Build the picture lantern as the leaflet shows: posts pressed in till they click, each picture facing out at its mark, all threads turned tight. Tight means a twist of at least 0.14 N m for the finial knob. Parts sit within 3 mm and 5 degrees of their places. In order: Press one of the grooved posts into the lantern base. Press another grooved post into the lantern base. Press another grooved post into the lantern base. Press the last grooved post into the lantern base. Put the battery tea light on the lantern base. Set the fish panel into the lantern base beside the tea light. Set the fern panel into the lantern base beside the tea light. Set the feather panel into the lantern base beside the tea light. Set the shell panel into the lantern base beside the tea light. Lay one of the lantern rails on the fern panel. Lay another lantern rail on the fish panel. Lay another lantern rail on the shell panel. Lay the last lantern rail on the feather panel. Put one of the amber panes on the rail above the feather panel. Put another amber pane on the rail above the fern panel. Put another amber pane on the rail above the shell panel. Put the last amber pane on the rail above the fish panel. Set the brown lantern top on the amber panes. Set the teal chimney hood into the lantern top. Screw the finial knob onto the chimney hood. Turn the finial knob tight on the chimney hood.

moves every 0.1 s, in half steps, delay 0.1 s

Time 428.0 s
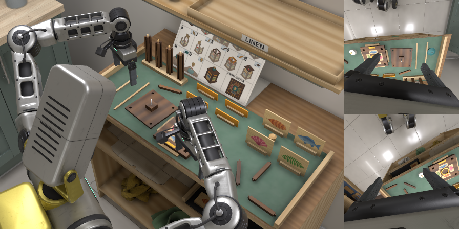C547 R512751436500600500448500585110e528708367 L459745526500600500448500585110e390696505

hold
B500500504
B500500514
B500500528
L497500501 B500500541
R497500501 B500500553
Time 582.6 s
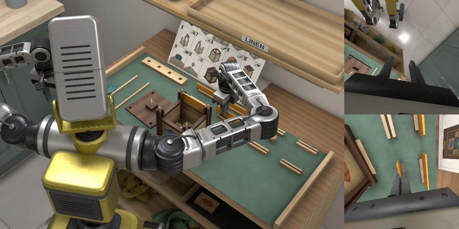C547 R548799532500600501568500573003e566736463 L399761510500600500404500528042e330721497

R479408449504568501500e517472449
R476402437506582502500e514476444
R478402438504584499500
R477408442503582499500
R469420448502576501500
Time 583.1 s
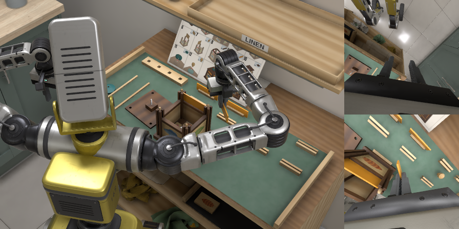C547 R543773517502600506599497514003e570729449 L399761509500600500404500528042e330722497

R457438452501570503500
R444454458499568502500
R435470466499568502500
R437486473501560503500
R446500480501548503500
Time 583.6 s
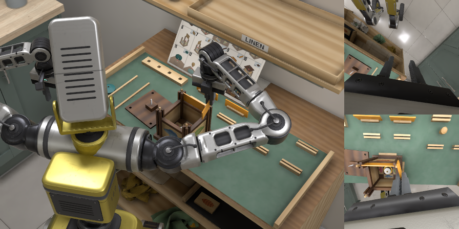C547 R529760506505600505587498451003e570725448 L399761510500600500404500528042e330721497

R465512486501530503500
R483518494501514503500
R494514498
hold
hold
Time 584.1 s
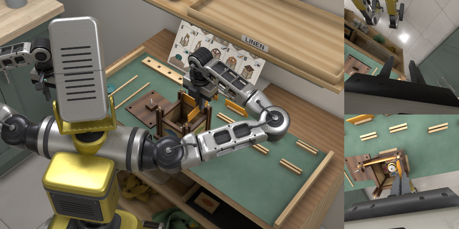C547 R523763503504600506576500435003e569724450 L399761509500600500404500528042e330721497

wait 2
R500508500
R499516502
R499518502
R500514500
R497510497
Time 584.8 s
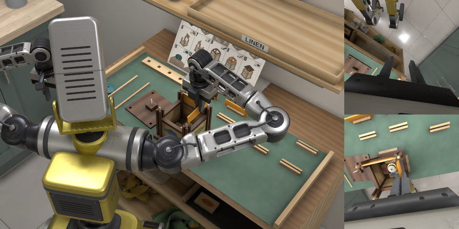C547 R522765503504600505576500435003e569725450 L399761510500600500404500528042e330721497

R496508494
R497510497500502500500
R496512499
R499510502497500503500
R499510502496500505500
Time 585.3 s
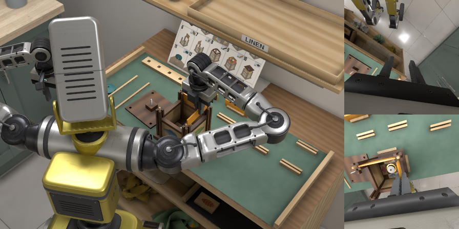C547 R522768503505600505576500435003e570726449 L399761509500600500404500528042e330721497

hold
hold
hold
R499506504497500503500e500492500
R499514504494500504500e499494502
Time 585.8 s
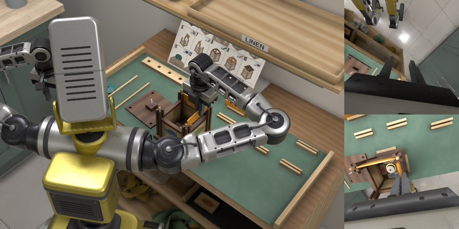C547 R522769503503600503576500435003e570726449 L399761509500600500404500528042e330721497

R499522504e502506501
R499526502499498504500
R499526502
R499522502
R497514501
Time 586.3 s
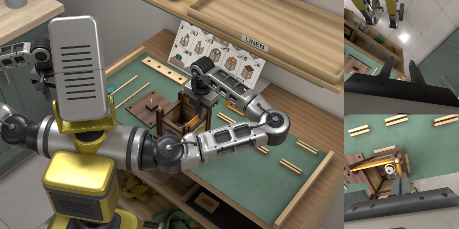C547 R523775503500600500576500435003e570727449 L399761509500600500404500528042e330721497

hold
R497504501500500500500
hold
R499504502500500500517
hold
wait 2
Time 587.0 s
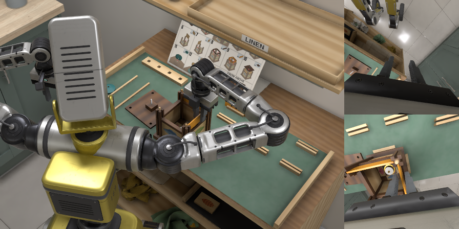C547 R522776503500600500576500435020e570728449 L399761509500600500404500528042e330721497

R500496500
R500478500
R499460502500500500516
R499456508500504500500
R498460518500510500500
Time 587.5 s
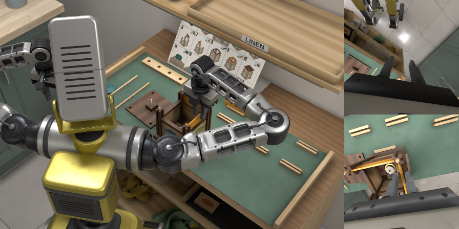C547 R522772503500600500576500435021e570727450 L399761510500600500404500528042e330721497

R500466540502524501500
R501472561503536499500
R508486572503540499500e481478544
R515502575503542499500
R521520572504542499500
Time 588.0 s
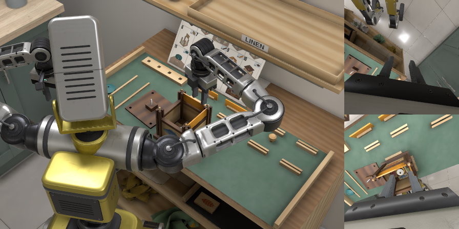C547 R523764516500600501558501419036e566722459 L399761510500600500404500528042e330721497

R522538568504544499500
R520562566505554497500
R519582565505564497500
R520590568503570499500
R523586571502570501500
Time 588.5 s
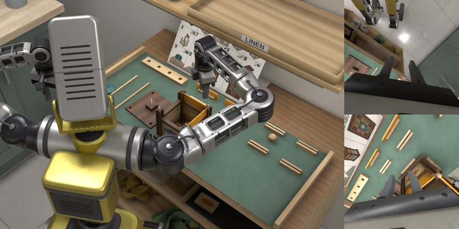C547 R528777534503600504513503401036e562724469 L399761509500600500404500528042e330721497

R527568572501568503500
R529548573499564504500
R531532573499560504500
R530524569499554504500
R523518552501540504500
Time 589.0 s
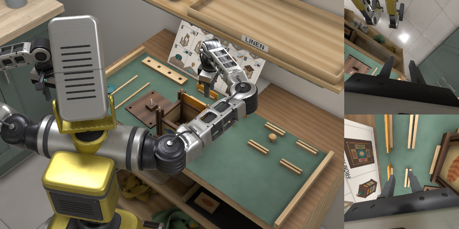C547 R536793554502600500453501412036e552731484 L399761510500600500404500528042e330721497

R514514534501526504500
R507506517501514503500
hold
hold
hold
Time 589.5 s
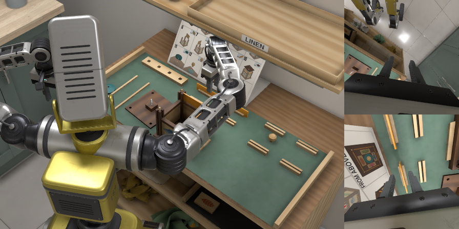C547 R539796562499600500434500425036e545734491 L399761510500600500404500528042e330721497

hold
R493508508
R485518514
R486528512
R494532504
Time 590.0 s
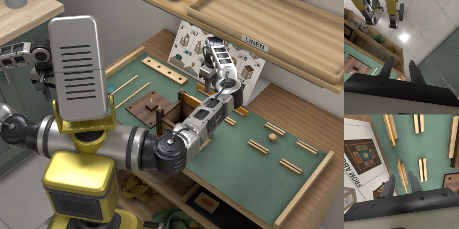C547 R537798564499600500435500424036e544735492 L399761510500600500404500528042e330721497

R497532501
R500526500501502498476
R500514500
R500504500500500500500
hold
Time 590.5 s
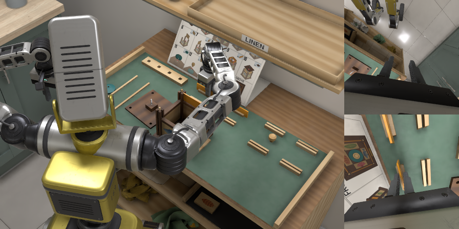C547 R537805564500600500434501425012e542739493 L399761510500600500404500528042e330721497

R500500500500500500488
hold
R502496501500500500500
R502482501
R498464499500498500500
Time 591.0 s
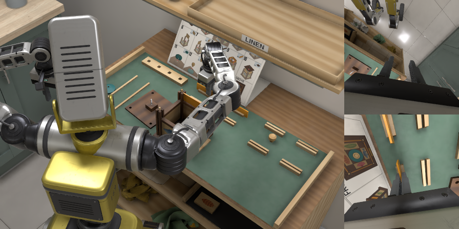C547 R537804564500600500435500424003e542739493 L399761510500600500404500528042e330721497

R485456489501486498500e512466489
R467458472501470496500e525466481
R445458457502450494500e533468469
R430452445503434492500e528462471
R428442445501428492500e521466473
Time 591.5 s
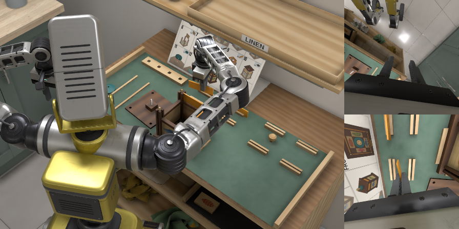C547 R528793557503600502458504409003e547731489 L399761509500600500404500528042e330721497

R432428450499428496500e513464479
R437416454499428497500
R438408457499428497500
R444412454499430497500
R450428448496436499500
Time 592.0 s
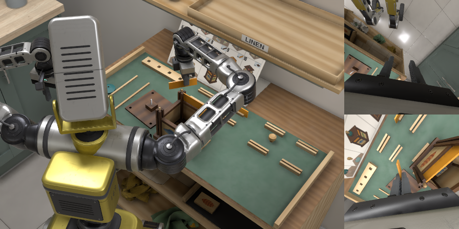C547 R510771544505600506525505403003e550721483 L399761510500600500404500528042e330721497

R458446436496440499500
R465460427497442497500
R475478429497450497500
R484496440496460499500
R490512461496476499500
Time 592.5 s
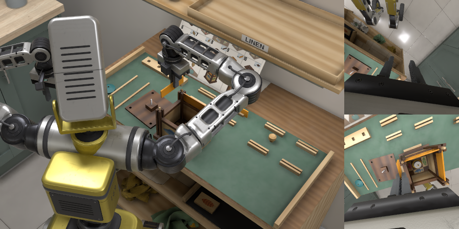C547 R501760526505600507571501429003e553715478 L399761509500600500404500528042e330721497

R496518482498490499500
R497514495498496499500
hold
hold
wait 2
R500508500
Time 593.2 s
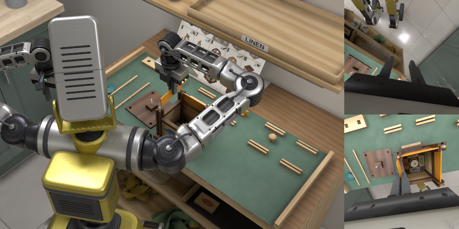C547 R500763523505600505576500436003e554717477 L399761510500600500404500528042e330721497

R500516500
R502518501
R500514500
R499510497
R497508495e501496498
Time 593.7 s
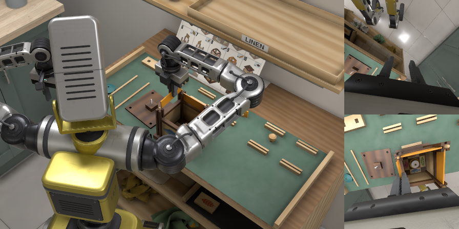C547 R500766523505600505576500435003e555718477 L399761510500600500404500528042e330721497

R497508497
R498508499
R500510500497500503500
R502510501496500505500
R501506503497500503500
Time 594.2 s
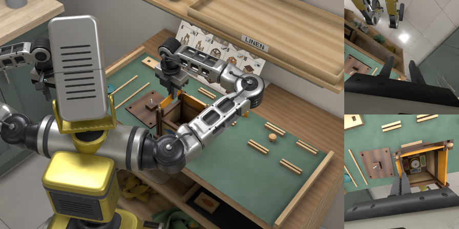C547 R499769522503600504576500435003e555718477 L399761510500600500404500528042e330721497

hold
R500500500
hold
hold
R499506502497500501500
R499514502497500503500
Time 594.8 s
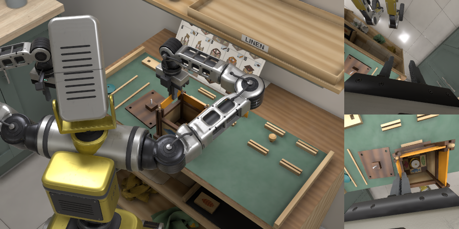C547 R500769522503600503576500435003e555719477 L399761509500600500404500528042e330721497

R501522503496500505500
R502526501497500503500
R500526500
R500522500
R500514500
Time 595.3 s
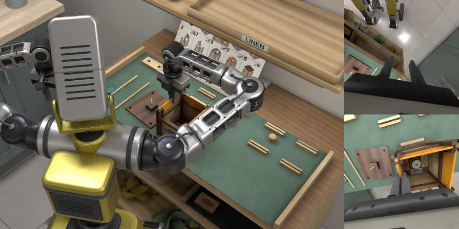C547 R500775522500600500576500435003e556722477 L399761509500600500404500528042e330721497

hold
R500504500500500500500
hold
R500502500500500500517
hold
hold
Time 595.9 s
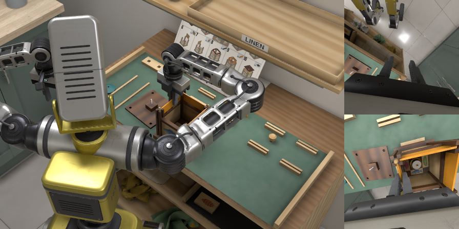C547 R500776522500600500576500435020e556723477 L399761509500600500404500528042e330721497

hold
R500496500
R500480500
R502460501500498500516
R508456503500494500500
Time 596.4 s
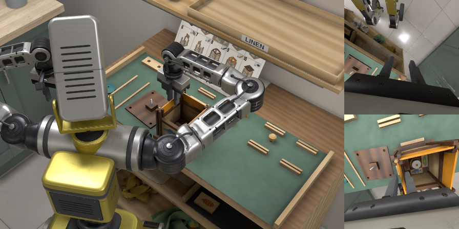C547 R500773523500600500576500435020e556722477 L399761510500600500404500528042e330721497

R518462504501488498500
R544466508501474498500
R565470513501460496500
R572482517503454497500
R569498521503454497500
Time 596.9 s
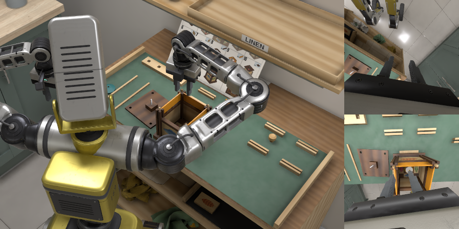C547 R510764525502600501589499455036e558720473 L399761509500600500404500528042e330721497

R567522526504452495500
R567542533502446494500e514520484
R567562533502440494500e514524484
R565576528502436494500
R563584525501434496500
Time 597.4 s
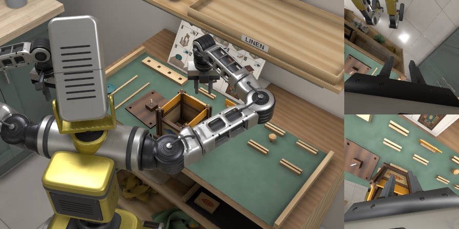C547 R529774532504600505600496503036e562725468 L399761510500600500404500528042e330721497

R565582526501434498500
R570570531498436499500
R572554536496440501500
R571536540494444500500
R563524538493452502500
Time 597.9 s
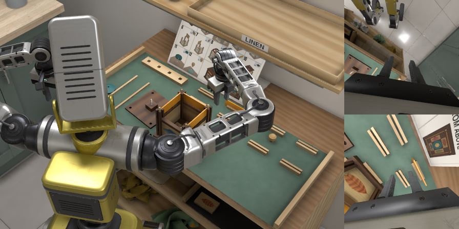C547 R548793541501600504581497558036e564734468 L399761510500600500404500528042e330721497

R547516530493464502500
R531510521496476501500
R513504511
hold
R500500500
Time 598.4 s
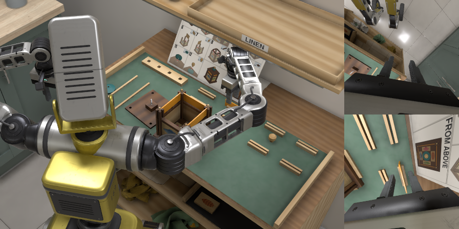C547 R557796547500600500565500576036e560736475 L399761509500600500404500528042e330721497

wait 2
R506508494
R514518488
R512528489
R506532496
R501530498
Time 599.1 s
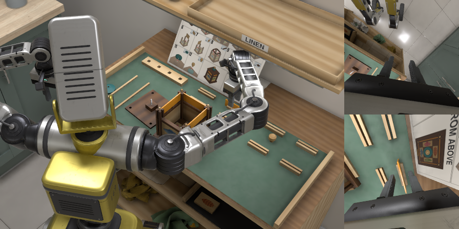C547 R559800545500600500566500575036e561737473 L399761509500600500404500528042e330721497

R501524498500500500476
R500514500
hold
hold
R500498500500500500488
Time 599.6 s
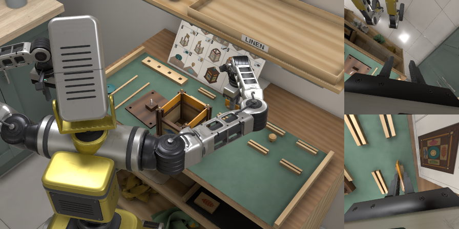C547 R559805545500600500566500576012e561739473 L399761510500600500404500528042e330721497

hold
R500496500
R500482500
R499468497
R485462489501500498500
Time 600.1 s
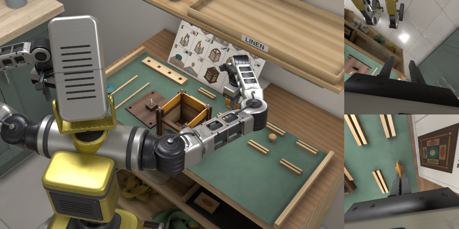C547 R559803545500600500565500576003e561739473 L399761510500600500404500528042e330721497

R467460479503498497500
R445458463504496495500e518472464
R428454451504496495500e519472462
R425446448501496496500
R429436453501496498500
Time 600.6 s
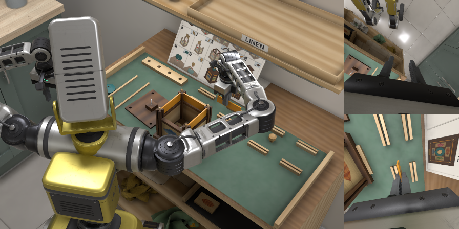C547 R548792537504600503564495577003e565733466 L399761509500600500404500528042e330721497

R433424459501496498500
R436410464499496497500
R439406467498496499500
R442412470497496501500
R447432470
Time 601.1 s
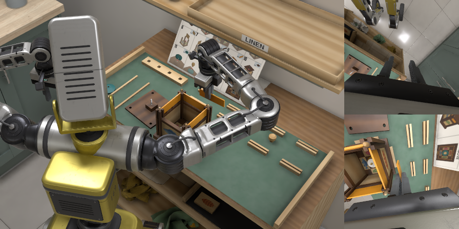C547 R530770526506600504561493579003e565726463 L399761509500600500404500528042e330721497

R450452467499500504500
R439470455500502506500e497480497
R425484441499504508500e497482497
R416496435499506510500e498490499
R416504435501506511500e497494503
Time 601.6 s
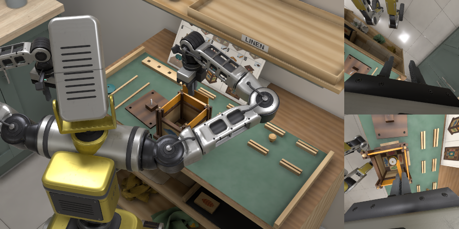C547 R514758515502600504561496579003e563720464 L399761509500600500404500528042e330721497

R430508445501506509500e496492505
R447514457499504508500e496496505
R466520474500502506500
R485520489
R495512496
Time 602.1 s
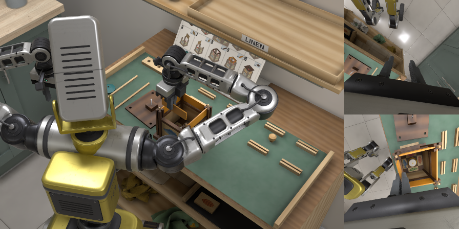C547 R497761501495600505565499576003e562719465 L399761509500600500404500528042e330721497

hold
hold
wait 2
R499508502
R499516502
R500516500
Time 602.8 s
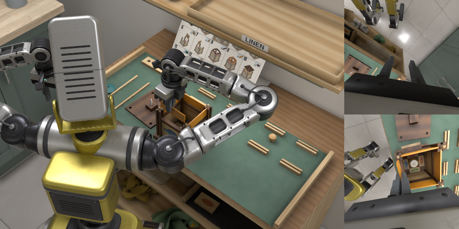C547 R497763501495600505565500576003e563719465 L399761509500600500404500528042e330721497

R500512500
R503510499
R505510497
R503508497
R501508498
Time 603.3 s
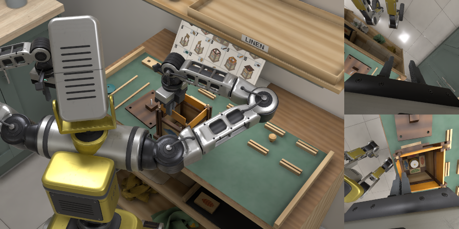C547 R497767501495600505565500576003e563721465 L399761510500600500404500528042e330721497

R500510500497500497500
R499510502
R499506502497500497500
hold
hold
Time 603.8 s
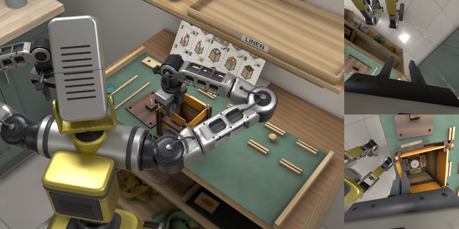C547 R497769501497600503565500576003e563722466 L399761510500600500404500528042e330721497

R497506501499500497500
R497514501497500495500
R497520501497500497500
R499524502497500497500
R499526502
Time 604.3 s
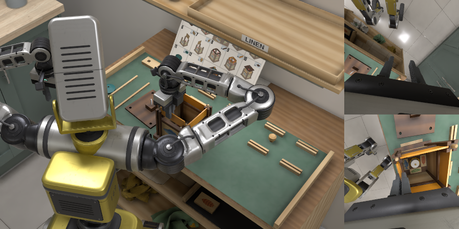C547 R497772501499600501565500576003e562722469 L399761510500600500404500528042e330721497

R500524500500500500500
R500514500
hold
hold
R500502500500500500517
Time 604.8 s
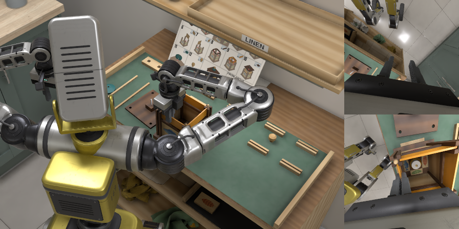C547 R497776501500600500565500576003e561724469 L399761509500600500404500528042e330721497

hold
hold
hold
R500486500
R500466500
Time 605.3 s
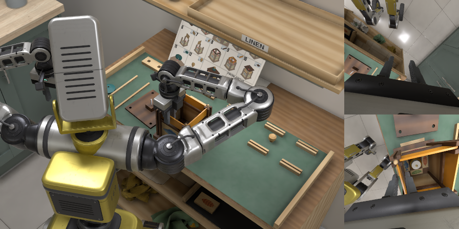C547 R497776501500600500565500576020e561724470 L399761510500600500404500528042e330721497

R496454505500500500540
R494456513e489474507
R487462527497502501500
R478466548497504501500
R472478560499504502500
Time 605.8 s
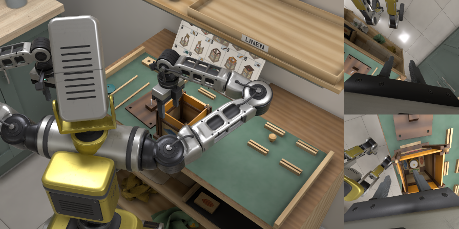C547 R495766504500600500566501576060e559719471 L399761509500600500404500528042e330721497

R467496567500504500500
R467520573500504500500
R467546580500506500500
R469564582
R467574586503504499500e450528551
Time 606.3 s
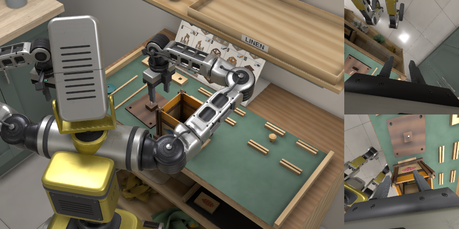C547 R487768523499600498569502573060e548719485 L399761509500600500404500528042e330721497

R471574581504504499500e449528546
R474568572
R482554555503502499500
R487536538
R493520521502502501500
